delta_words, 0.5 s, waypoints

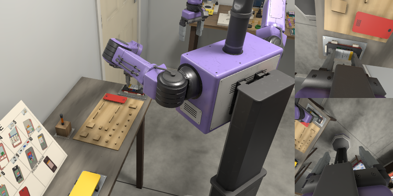R 214 605 1278, 0 100 0, 82 0 57, 94. L -48 910 1304, 0 100 0, -96 0 28, 52. Base. Camera 962, 2 61 80, 100 -3 0

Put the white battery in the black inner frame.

R right 0 L down 12 open 15 B500500500
